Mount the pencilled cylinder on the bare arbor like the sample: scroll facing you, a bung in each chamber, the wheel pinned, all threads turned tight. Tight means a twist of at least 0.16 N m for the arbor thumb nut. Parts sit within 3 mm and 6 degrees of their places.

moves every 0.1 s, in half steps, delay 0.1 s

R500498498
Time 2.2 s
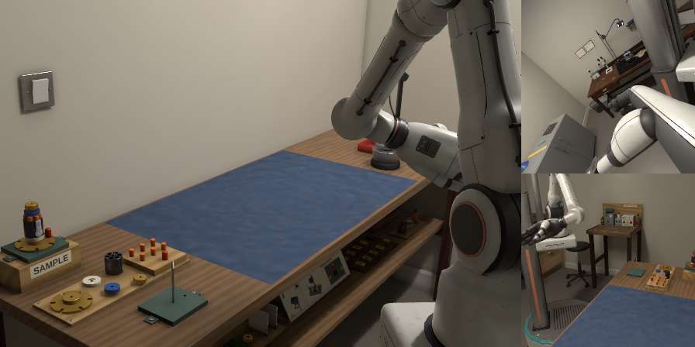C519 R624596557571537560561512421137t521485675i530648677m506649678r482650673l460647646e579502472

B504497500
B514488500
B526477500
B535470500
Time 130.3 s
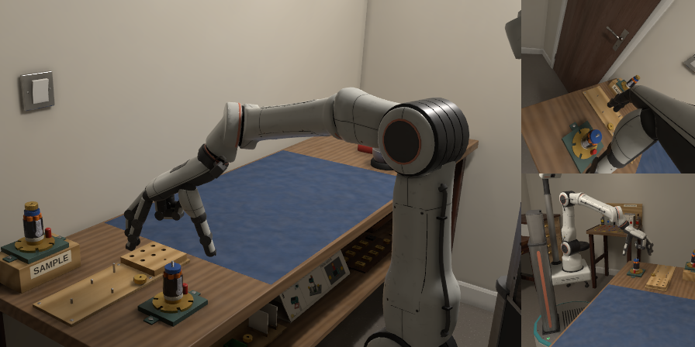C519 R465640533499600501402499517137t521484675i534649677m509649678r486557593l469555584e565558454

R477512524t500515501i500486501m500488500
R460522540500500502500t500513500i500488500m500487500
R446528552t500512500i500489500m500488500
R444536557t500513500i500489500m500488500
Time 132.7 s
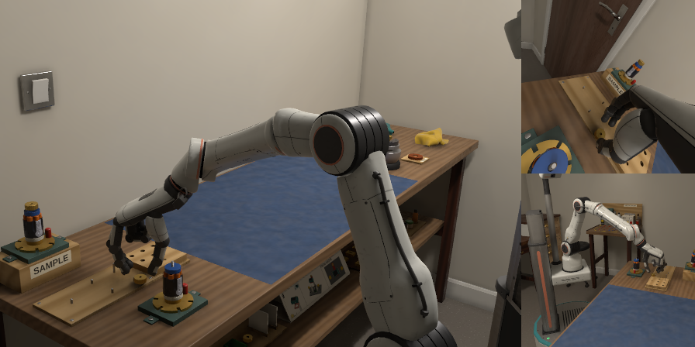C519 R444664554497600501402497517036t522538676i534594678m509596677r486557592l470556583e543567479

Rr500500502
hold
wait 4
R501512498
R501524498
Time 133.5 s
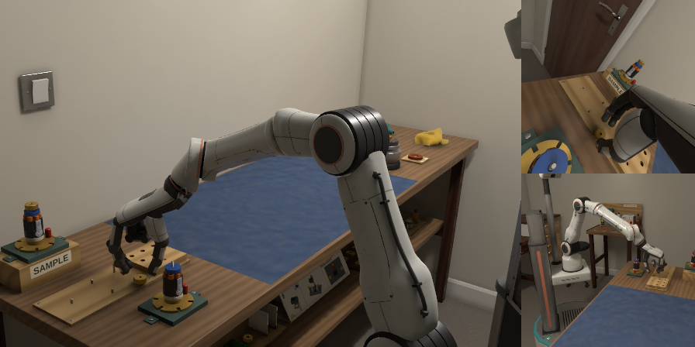C519 R444664554497600501402497517038t521537677i534596678m509596678r486557594l470556584e543567479

R501528498
R502522500t500504500i500497500m500496500
R501512498t500506500i500495500m500494500
Rt500506500i500495500m500494500
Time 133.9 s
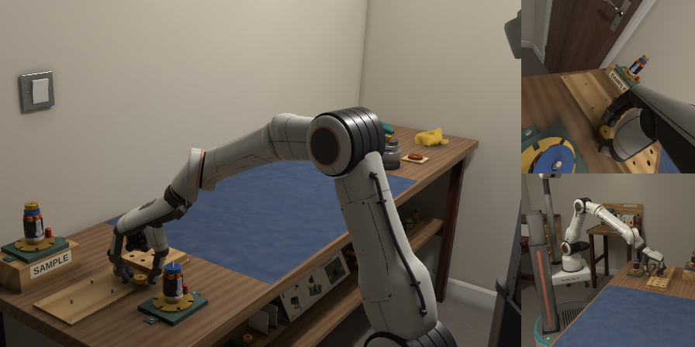C519 R444670554497600501402497517034t522539677i534594678m509594678r486557594l470556584e542568480

R502500500502500500500t500505500i500495500m500494500
R502500500t500500499i500495500m500494500
Ri500495500m500500499
Ri500495500m500501499
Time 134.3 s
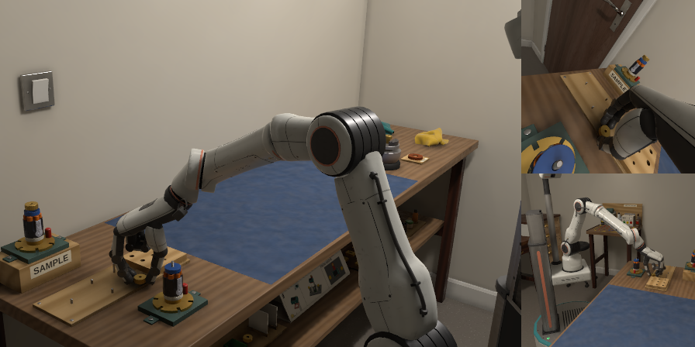C519 R444670554497600502402497517026t522542677i534588678m509589679r486557594l470556584e542568480

Ri500494500
Rt500499500i500494499
Ri500498499
Rt500505499i499498499m500498499r500500499
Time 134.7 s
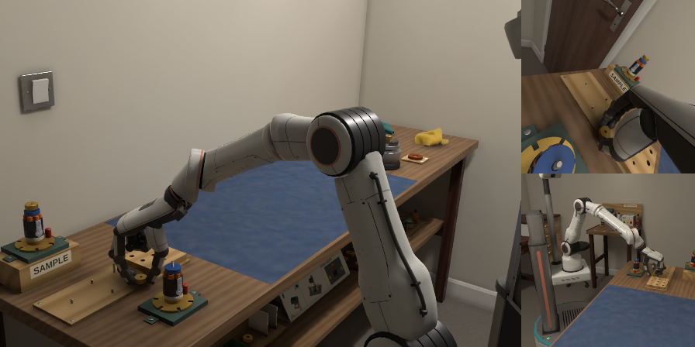C519 R444670554497600502402497517025t521540676i534583678m509590678r486557594l470556584e542568480

Rt501509498i499498499m499497499r500500496l500500496
R501498498i499496499m499496499l501501496
R502486500i499495499r500500496l501501496
R503468497500498500500t501506499r500500496l501501496
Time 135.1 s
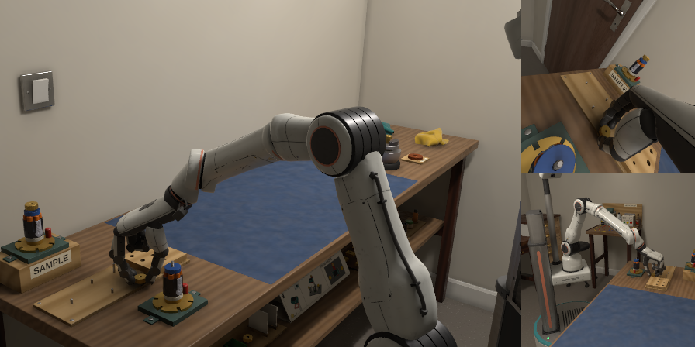C519 R444670554497600502402497517022t521543676i534583678m508589677r486557590l470556581e542568480

R512444489500484500500i499494498r500500496
R522430478500468500500t501503500i499495498r500501496l500501497
R531430468500450500500t501502500m501500500r499501496l500501497
R540436460498436500500t501504499i499496499
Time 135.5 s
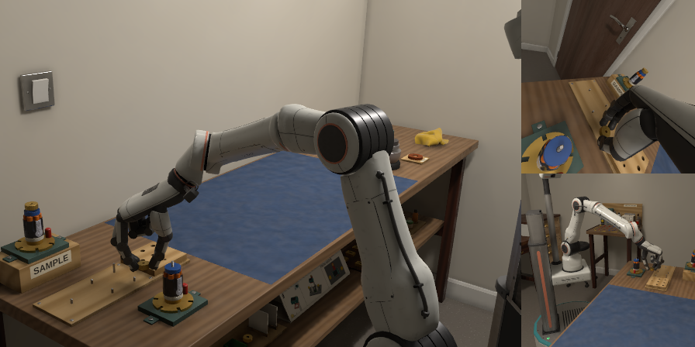C519 R447658551497600502400497501021t521543676i534582678m508587677r486558585l470558576e545566478

R546442458498430499500t501506499r499502498l500501498
R545444456498428499500t501507499i499496499m500499500r500502498l500501498
R545446454497430497500t501507498i499495498r500502498
R547454454497438497500i499494498r500502498
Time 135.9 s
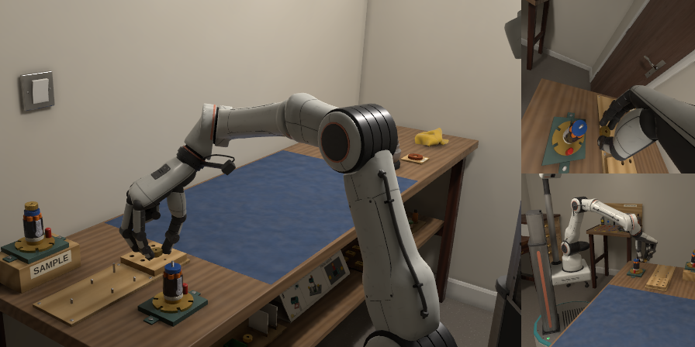C519 R456646542496600502413497451020t521543676i534583678m509587677r486559582l469559574e547566480

R545478454495458497500t502508498i499493498m500497499l500500499
R541500457495478497500r499501498
R525508474
R508502490497498497500
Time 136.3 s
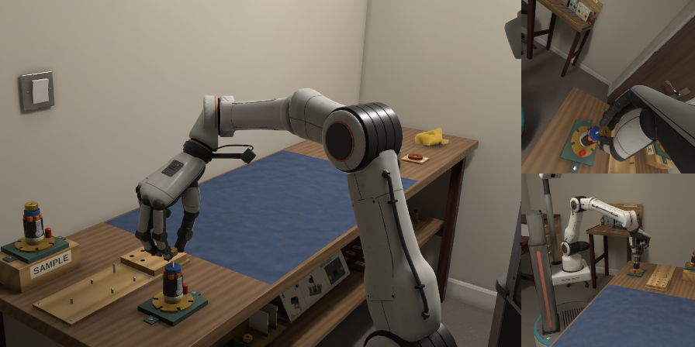C519 R465643533496600501429498430020t521543676i534582678m509586677r485561580l468559572e548565478

R501500498
Rt502506499i499495499m499500500
Rr500500501l501500501
hold
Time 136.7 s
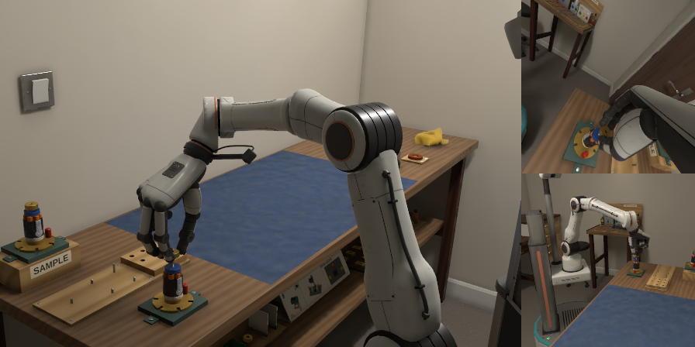C519 R465643532497600499429498429020t521543676i534582679m509586677r485561579l468559572e548565478

Rm500499500
hold
hold
R503500495502500501500
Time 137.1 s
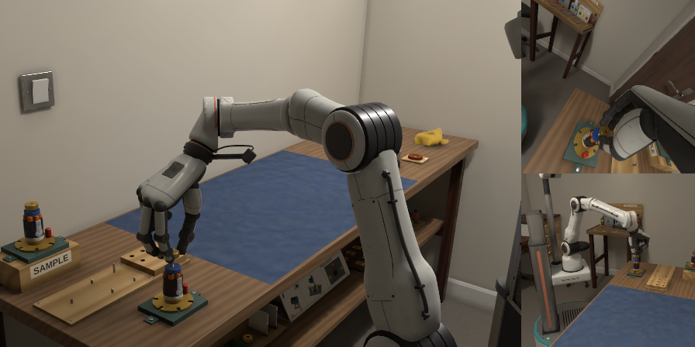C519 R465643532498600499429498429020t521543676i534582679m508586677r485561580l469559573e548565478

R503504495505500503500
R503504495
hold
R500502498
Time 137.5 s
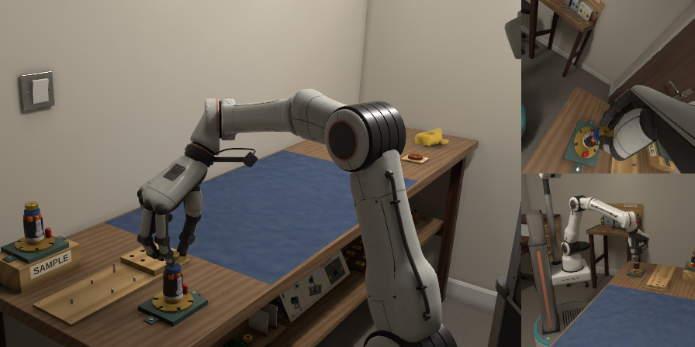C519 R465644532496600501429498429020t521543676i534582679m508586677r485561581l469559573e549565477

R500502498
R501504498
R501504498
R502502500
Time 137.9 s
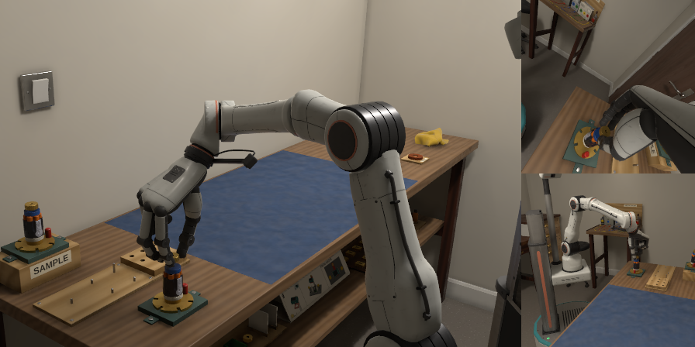C519 R465645532496600501429498429020t521543676i534582679m508586677r485561581l469559573e549565477

hold
hold
hold
R501502498t501507498i499493497m500498499
R501506498500506500500i499492497
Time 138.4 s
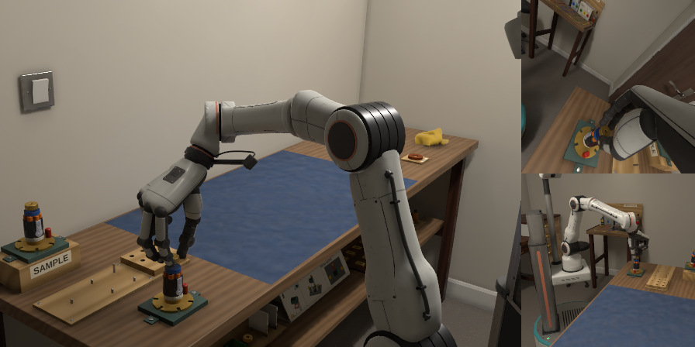C519 R465645532496600501429498429020t521543676i534583679m508586677r485561581l469559573e549565477

R500506500498538499500t501508498r500500499l501500499
R499500502496570499500i498493498
R500498502498584500500t503510498i498493498m500498499
R502498501502584501500t503511498i498492497r500501499
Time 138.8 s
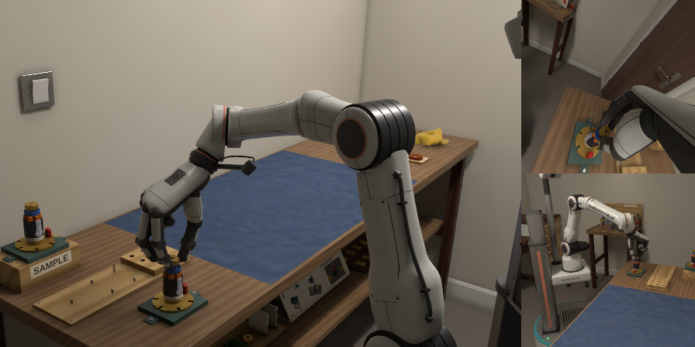C519 R465646532498600500413498451019t520543676i534582678m509585677r486561580l469559572e553562472

R502498500502576501500t503511498i498491497m500497499
R500498500502572501500
R500498500504564501500
R502498500504558501500
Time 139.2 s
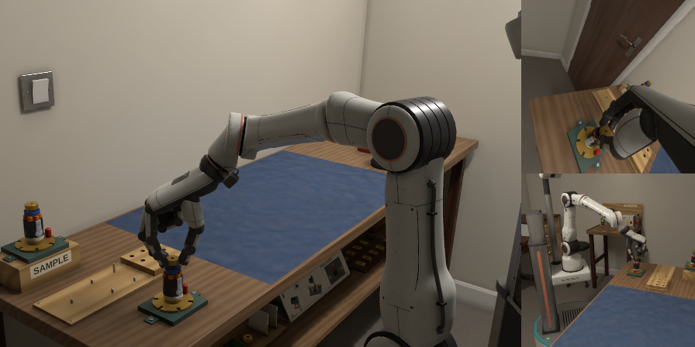C519 R465646532498600499400498507019t521544676i534582678m509585677r486561579l469559572e563558457

R502500500504550501500
R502500500504546499500
R502498500502542500500
R500498500502540500500
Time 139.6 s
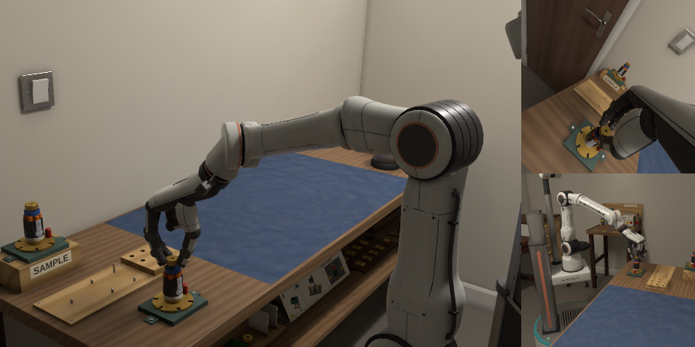C519 R465646532498600501411497545019t521544676i534582678m509586677r486561579l469559572e569558450

R500500500502536500500
R502500500502538500500
R502500500502540500500
R502500500501542498500
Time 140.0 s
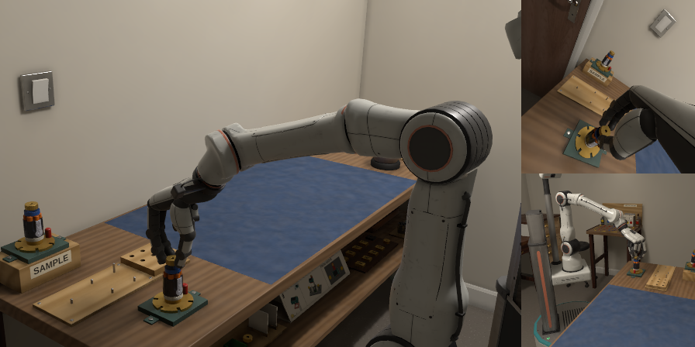C519 R465646532498600502427497569019t521544677i534582678m509585677r486561579l469559572e571558448

R502500500500546498500
R502500501500552498500
R502500501502562500500
R502500500502572500500
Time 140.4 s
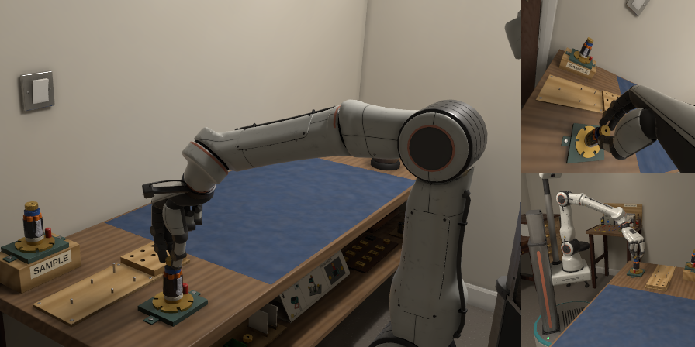C519 R465646532498600502455498589019t521544676i535582678m509586677r486561579l469559572e570558449

R500500500501582498500i497489496
R500500502500588498500
R500500502500592498500
R502500500499594496500
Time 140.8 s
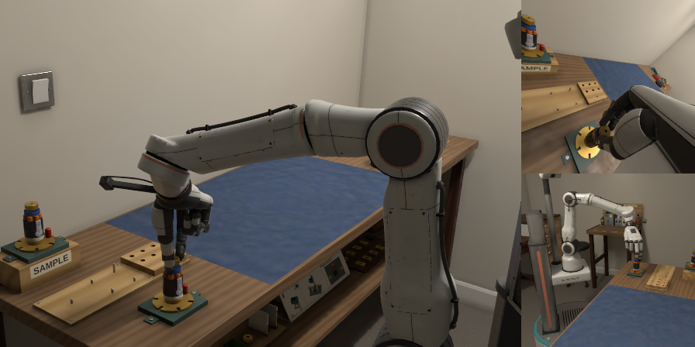C519 R465646532499600503514497599019t521544677i534582678m509585677r486561579l469559572e557559455

R502500500499594496500
R502500500498596499500
R502500500498594499500
R502500500498590499500
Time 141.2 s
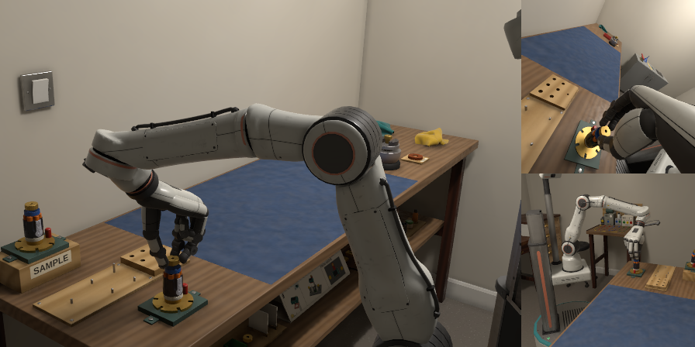C519 R465646532501600503576497565019t521544677i534582678m509585677r486561579l469559572e536566464

R500500500496578499500t501506498i499494498m500499499
R500500500496546501500t500501500i500499500m500499500
R501500498496520501500t501499500i500501500m500501500
Rt501498500i500502500m500501500
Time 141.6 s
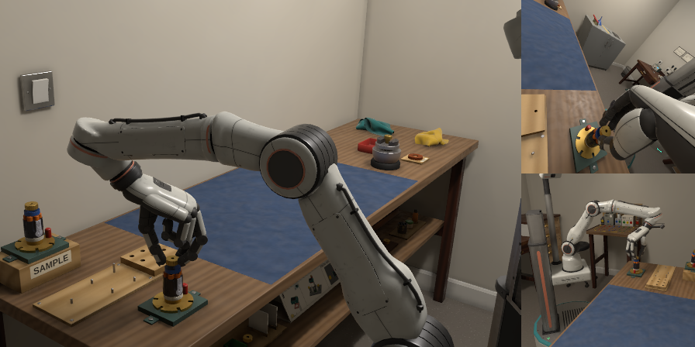C519 R465647532502600501599498517020t520544676i534583678m509586677r486561579l469559572e523575473

Rt501497500m500502500
Rt500497500i499502500m500502500
Ri499502500m500502500
R502498500500482500500t500499500i499502499m500501500
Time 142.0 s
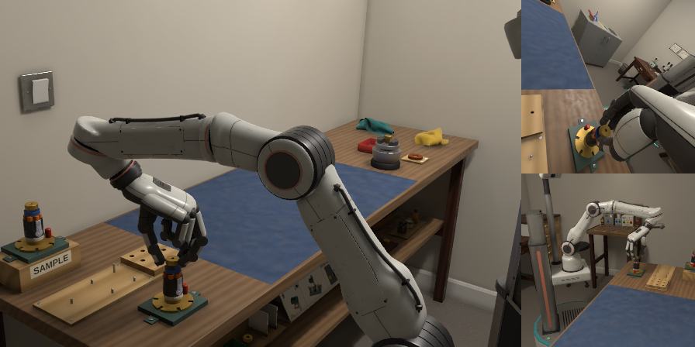C519 R465647532502600500599498514025t521540677i534586679m509588677r486561579l469559572e523575474

R502498500500448500500t500501500
R501496498500422500500i500504500r500498503l501498503
R501496498500410502500m500501500r500496505l500498505
R503496497500404502500t500501500r500497509l501496506
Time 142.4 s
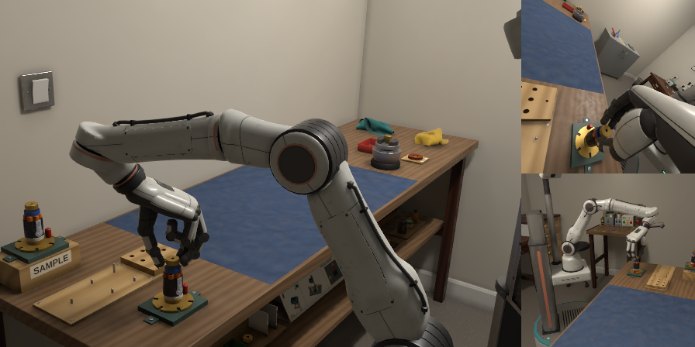C519 R465647532503600500589498546027t521540677i533588678m509589677r486561580l469559573e529570468

R503496497502402501500m500502501r500500506l501498507
R501496498502404501500t500501500r500500504
R501496498500404502500r500500503l500501504
R504496499500406502500r500500503l501500502
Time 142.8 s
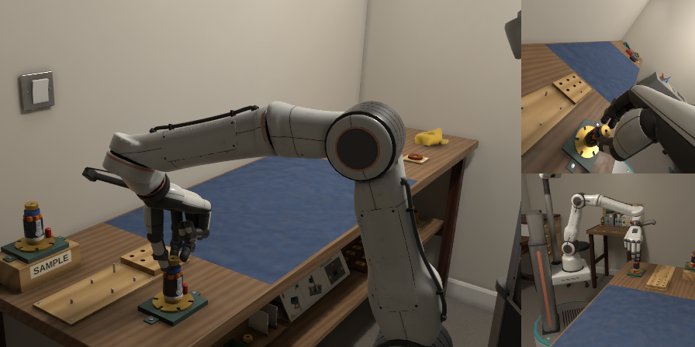C519 R465647532502600502537498593029t521541677i533591678m509591678r486558589l470555581e549561458

R504496499501408504500r500500503l501500502
R501498498501414504500
R501496498501426504500r500499502l500500501
R502496500501438504500
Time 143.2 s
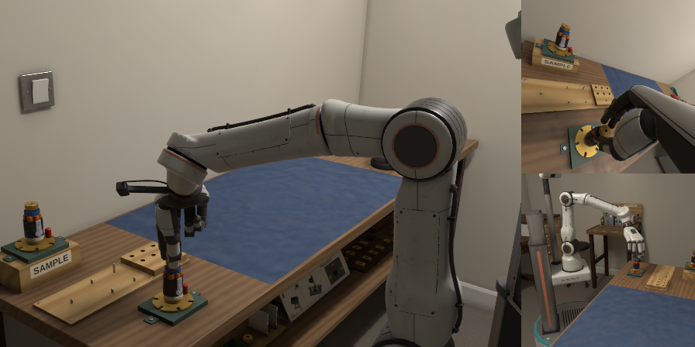C519 R465647532501600502470498595028t521541677i533591678m509591678r486558592l470555584e566558451

R504496501501450504500
R502498501499456504500
R502498500499460502500
R502498501500464502500
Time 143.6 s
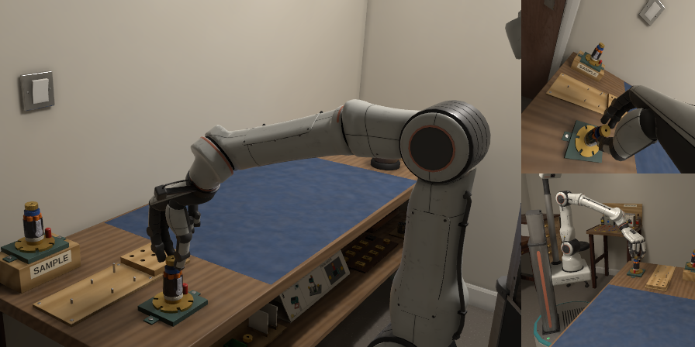C519 R465646532499600502434498575028t521541677i533591678m509591678r486557594l470555584e571558448

R502498501500464502500
R502498501499464502500
R500498500499464502500
R500498500499462502500
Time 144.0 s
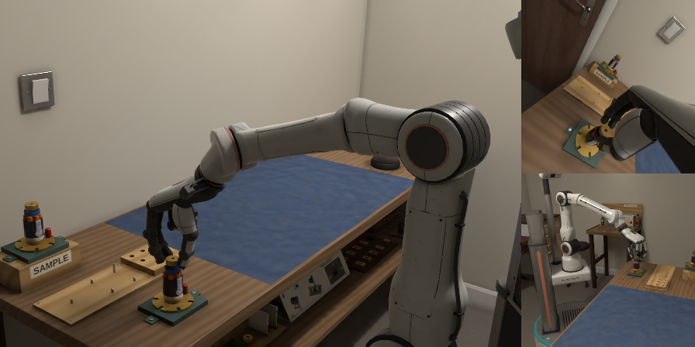C519 R465646532499600503416497555028t521542677i533591678m509591678r486557594l470555584e570558449

R500500500498458500500
R500500500498454500500
R500498500499448502500
R502498501499442502500
